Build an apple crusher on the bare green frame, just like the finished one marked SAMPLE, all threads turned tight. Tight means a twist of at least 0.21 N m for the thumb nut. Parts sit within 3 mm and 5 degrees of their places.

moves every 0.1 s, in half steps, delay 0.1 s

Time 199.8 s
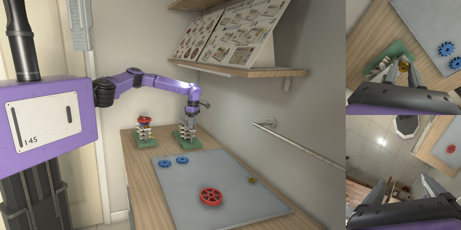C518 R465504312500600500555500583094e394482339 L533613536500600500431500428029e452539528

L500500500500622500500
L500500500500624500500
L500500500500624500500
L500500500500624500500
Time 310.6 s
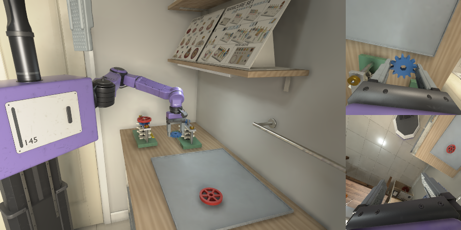C518 R466504312500600500555500583094e394482339 L510612515500600500405499470065e431538531

L560440624e541484497
L562450626500504498500e555484494
L560470626
L557490619
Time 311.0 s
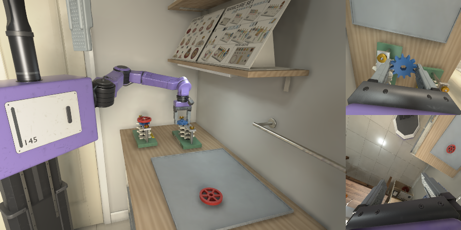C518 R466504312500600500555500583094e394483339 L520603535500600499404499472065e439535530

L547506598502502500500
L536514575
L521512543
L510508521
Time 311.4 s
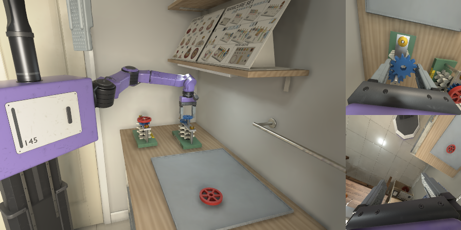C518 R466504312500600500555500583094e394483339 L528603551499600499404499474065e449538528

hold
hold
hold
hold
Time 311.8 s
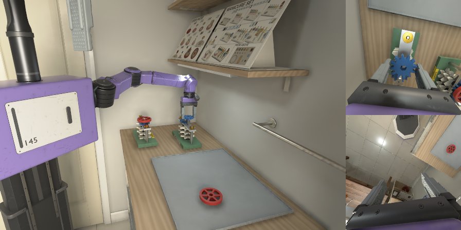C518 R465504312500600500555500583094e394483339 L529604553500600499404500474065e449538528

L500502500
L500504500
L500508500
L500510498
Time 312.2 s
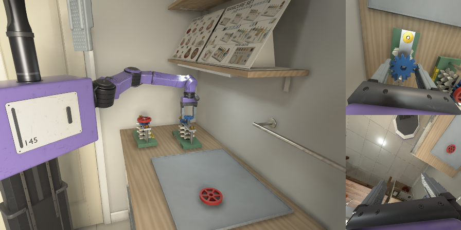C518 R466504312500600500555500583094e394483339 L529605553500600499404499474065e449538528

L500510498
L500510498
L500510500
L500512500
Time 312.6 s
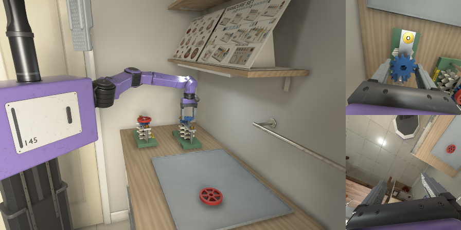C518 R466504312500600500555500583094e394483339 L529606553500600499404500474065e450539528

L500512500
L500512500
L500512500
L498514500
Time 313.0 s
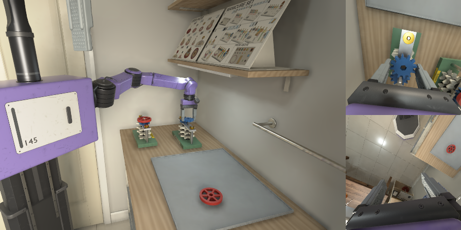C518 R466504312500600500555500583094e394483339 L529608553500600499404500474065e450539528

L498514500
L500514500
L500514500500500498500
L500514500
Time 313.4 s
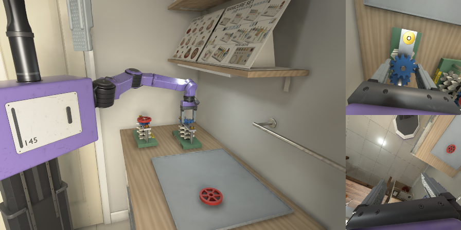C518 R466504312500600500555500583094e394483339 L529611553500600499404500474065e450540528

L498514500
L500514500
L500514498
L500514498
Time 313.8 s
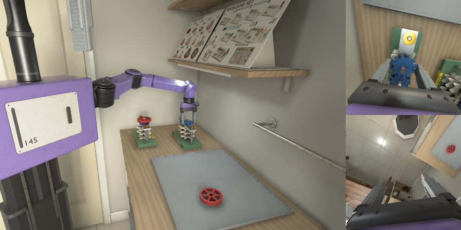C518 R466504312500600500555500583094e394483339 L529613553500600500404500473065e450541528

L500512500
hold
L498502500500500500511
L498500500
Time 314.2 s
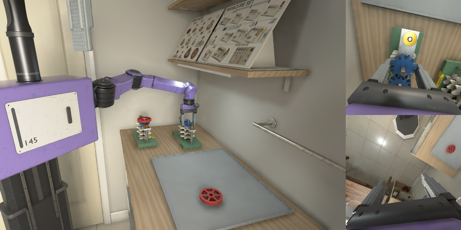C518 R466504312500600500555500583094e394483339 L529615553500600500404500474065e450541528

hold
hold
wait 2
L500472500
L500444498
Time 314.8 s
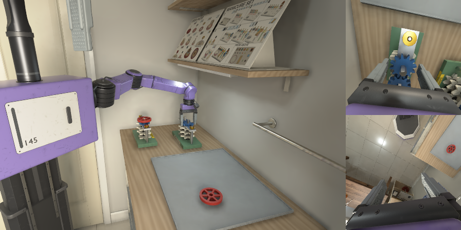C518 R466504312500600500555500583094e394483339 L529615553500600499404500473076e450541528

L500412496
L500400484
L503420458500502500500
L507452426500506500500e488478501
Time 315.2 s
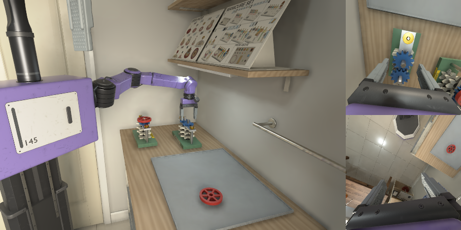C518 R466504312500600500555500583094e394483339 L529602552501600500404501473076e448537529

L510490394500514502500
L512514377500518502500
L511528366500524502500
L512532362500524500503
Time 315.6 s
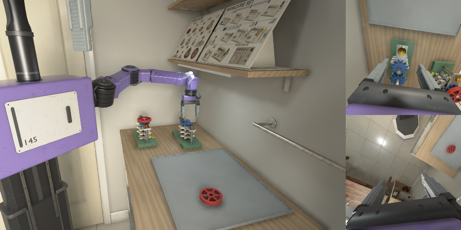C518 R465504312500600500555500583094e394482339 L530600535500600500402500481076e447536529

L512532360500526500500
L512532360498526500503
L512532360498528500500
L514534363498526500503
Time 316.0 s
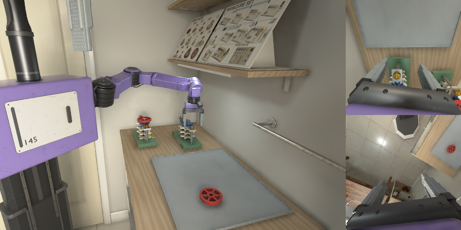C518 R465504312500600500555500583094e393482339 L532605513500600500400500495082e452539528

L514534363500526500500
L512534362500526500504
L512532362500526500500
L512532360498526500503
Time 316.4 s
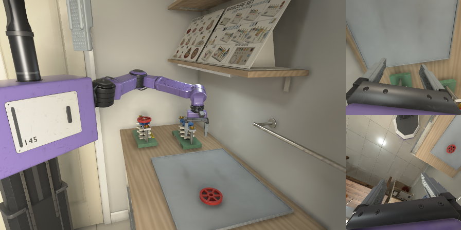C518 R466504312500600500555500583094e393482339 L535611490500600500400500510089e461542525

L512532360498526500500
L512532360498528500500
L512532362500528500500
L512532362500526498500
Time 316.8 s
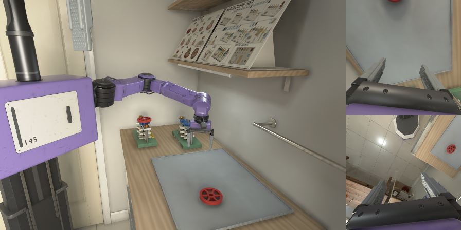C518 R466504312500600500555500583094e393482339 L537616468500600500403500525092e474546517

L512532362500526498500
L512534362500526498500e573538424
L512538364500526500500
L511544366498524500500
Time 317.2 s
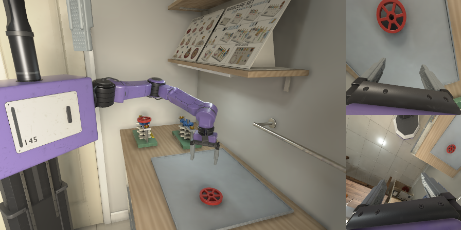C518 R466504312500600500555500583094e394482339 L539621445500600501408500539092e487552505

L513548375498518500500
L511550385498514500500
L509546408
L506538432
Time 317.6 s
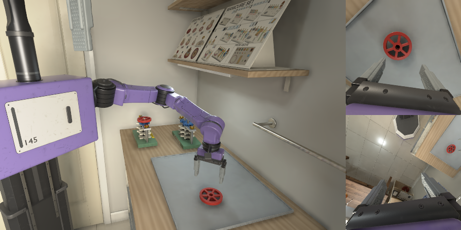C518 R466504312500600500555500583094e394482339 L541629425499600500413499549092e495558491

L502524462
hold
hold
L500500500
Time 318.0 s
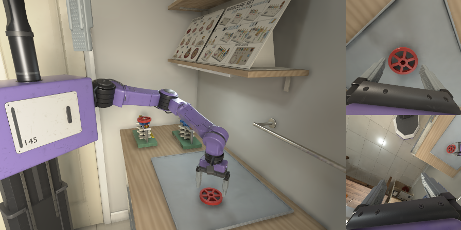C518 R466504312500600500555500583094e394482339 L542633418500600500413500549092e497560487

hold
hold
L502520502
L504538504
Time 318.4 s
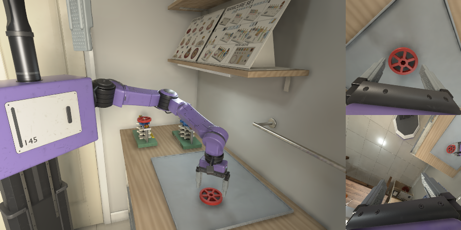C518 R466504312500600500555500583094e394482339 L542634418500600500413500549092e497560487

L504550504
L502546502
L502532500
L500518500
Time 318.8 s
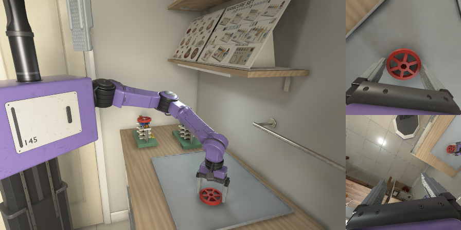C518 R466504312500600500555500583094e394482339 L542641419500600500413500549092e497562485

hold
hold
hold
L500500500500500500460
L500500500500500500460
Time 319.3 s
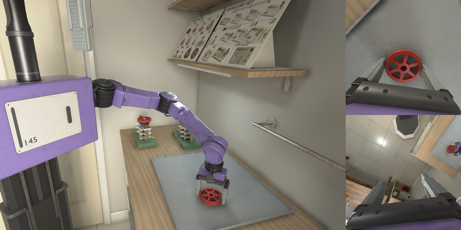C518 R466504312500600500555500583094e394482339 L542642419500600500413500549092e497563485

L500500500500500500460
L498500500500500500490
L498500500500500500490
L500500500500500500490
L500500500
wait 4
L500474500e497494510
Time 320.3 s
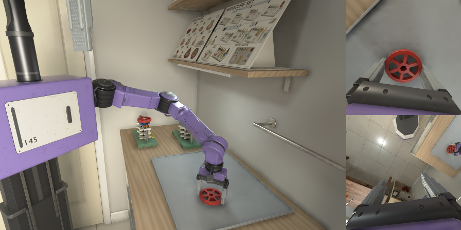C518 R466504312500600500555500583094e394482339 L542642419500600500413500549088e497563485

L500444500e499486512
L500408500500498498500
L499390508500496500500
L496394534500492500500
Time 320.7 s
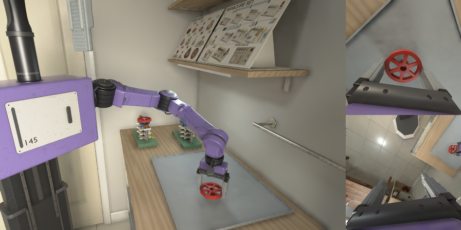C518 R466504312500600500555500583094e394483339 L542631419501600500413501549088e497559488

L492412568500488500500
L486440603502482502500
L485458625502478502500
L482472639502478502500
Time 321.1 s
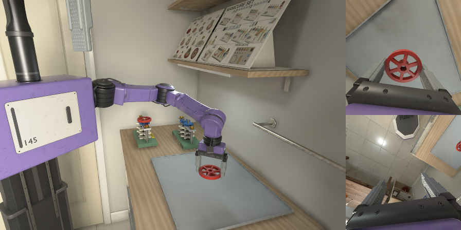C518 R466504312500600500555500583094e394483339 L541619432500600500409500541088e491553499

L484474641500478500500
L482476641500478500500
L482476641500476500500
L482476641500476502500
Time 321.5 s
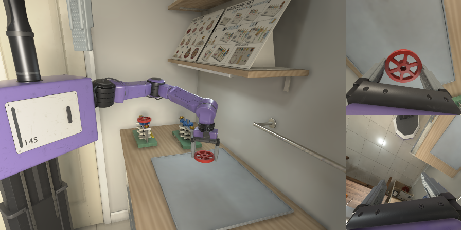C518 R466504312500600500555500583094e394483339 L538614455501600500404501529088e479548514

L484476641500476502500
L484476641502478502500e418468549
L484476641502478500500e418470545
L484474641502478500500e425472536
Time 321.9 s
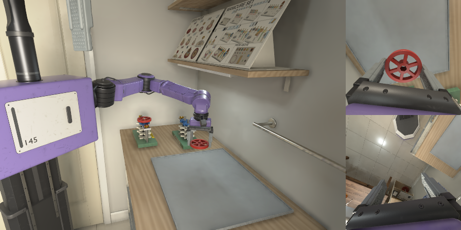C518 R466504312500600500555500583094e394483339 L535611478500600500401500517088e465543523

L484474639500476500500e428476530
L484474641500476500500
L482474641500476500500
L482474641502478500500
